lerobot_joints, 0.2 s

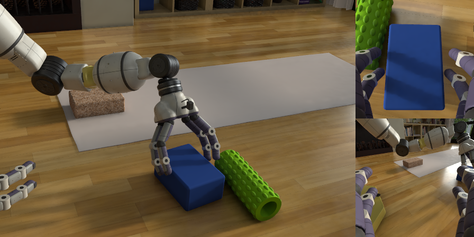R joints -3 34 -5 131 108 -57 13, 448 -119 253, 15 99 -7, 99 -16 -3, 202, tips 29 -117 235, 29 116 235, -29 116 235, -29 -116 235. L joints 59 14 -19 80 46 -81 53, 978 191 106, 31 -48 -82, -83 -55 1, 166, tips 29 96 235, 29 -95 235, -29 -95 235, -29 95 235. Torso joints 43. Camera 954 -978 924, -2 87 -49, 100 5 5
{"right_j1.pos": -2.8, "right_j2.pos": 33.7, "right_j3.pos": -5.2, "right_j4.pos": 131.2, "right_j5.pos": 107.6, "right_j6.pos": -56.9, "right_j7.pos": 12.5, "right_grip.pos": 100, "right_thumb_x.pos": 29.5, "right_thumb_y.pos": -116.6, "right_thumb_z.pos": 234.6, "right_index_x.pos": 29.5, "right_index_y.pos": 116.4, "right_index_z.pos": 234.7, "right_middle_x.pos": -29.5, "right_middle_y.pos": 116.4, "right_middle_z.pos": 234.7, "right_ring_x.pos": -29.5, "right_ring_y.pos": -116.4, "right_ring_z.pos": 234.7, "left_j1.pos": 58.6, "left_j2.pos": 14.5, "left_j3.pos": -19.5, "left_j4.pos": 80.0, "left_j5.pos": 46.0, "left_j6.pos": -81.3, "left_j7.pos": 52.6, "left_grip.pos": 82, "left_thumb_x.pos": 29.2, "left_thumb_y.pos": 96.2, "left_thumb_z.pos": 235.3, "left_index_x.pos": 29.5, "left_index_y.pos": -95.2, "left_index_z.pos": 235.4, "left_middle_x.pos": -29.5, "left_middle_y.pos": -95.0, "left_middle_z.pos": 235.4, "left_ring_x.pos": -29.5, "left_ring_y.pos": 94.8, "left_ring_z.pos": 235.2, "t1.pos": 43.4}

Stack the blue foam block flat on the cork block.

{"right_j1.pos": -2.8, "right_j2.pos": 33.6, "right_j3.pos": -5.1, "right_j4.pos": 131.2, "right_j5.pos": 107.6, "right_j6.pos": -56.9, "right_j7.pos": 12.5, "right_grip.pos": 100, "right_thumb_x.pos": 29.5, "right_thumb_y.pos": -116.6, "right_thumb_z.pos": 234.7, "right_index_x.pos": 29.5, "right_index_y.pos": 116.3, "right_index_z.pos": 234.7, "right_middle_x.pos": -29.5, "right_middle_y.pos": 116.3, "right_middle_z.pos": 234.7, "right_ring_x.pos": -29.5, "right_ring_y.pos": -116.3, "right_ring_z.pos": 234.7, "left_j1.pos": 57.3, "left_j2.pos": 14.1, "left_j3.pos": -19.6, "left_j4.pos": 78.5, "left_j5.pos": 45.4, "left_j6.pos": -78.6, "left_j7.pos": 51.1, "left_grip.pos": 83, "left_thumb_x.pos": 29.2, "left_thumb_y.pos": 99.3, "left_thumb_z.pos": 234.3, "left_index_x.pos": 29.5, "left_index_y.pos": -97.2, "left_index_z.pos": 234.4, "left_middle_x.pos": -29.5, "left_middle_y.pos": -97.0, "left_middle_z.pos": 234.4, "left_ring_x.pos": -29.5, "left_ring_y.pos": 96.8, "left_ring_z.pos": 234.2, "t1.pos": 43.4}
